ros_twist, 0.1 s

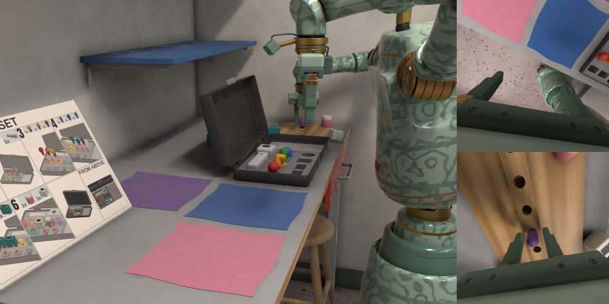R 359 -503 48, 0 0 -100, -98 21 0, 38. L 383 376 267, 0 0 -100, 0 -100 0, 110. Base. Camera 438 1433 469, 11 -96 -27, -99 -11 -1

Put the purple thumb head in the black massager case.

right_twist: {linear: {x: 0.000, y: 0.000, z: 0.000}, angular: {x: 0.01, y: 0.02, z: 0.01}}
right_gripper: {position: 0.035}
left_twist: {linear: {x: 0.000, y: 0.000, z: 0.000}, angular: {x: 0.00, y: 0.00, z: 0.00}}
left_gripper: {position: 0.110}
cmd_vel: {linear: {x: 0.000, y: 0.000}, angular: {z: 0.00}}
